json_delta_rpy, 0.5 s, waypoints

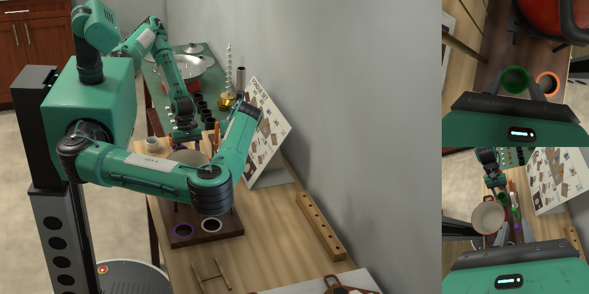R 470 65 343, -21 61 -77, 95 31 -1, 28. L 311 271 82, 15 -44 -88, -95 -32 0, 56. Base. Camera 478 -1348 1309, -2 81 -58, 100 4 2

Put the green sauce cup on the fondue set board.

{"right": {"rotation": {"roll": 0.1, "pitch": 0.0, "yaw": 0.0}}, "left": {"position": {"x": -0.5, "y": -0.1, "z": -12.8}, "rotation": {"roll": 0.1, "pitch": 0.7, "yaw": -0.1}, "grip": 0.48}, "base": {"forward": 0.2, "left": 0.0, "turn_left": 0.0}}
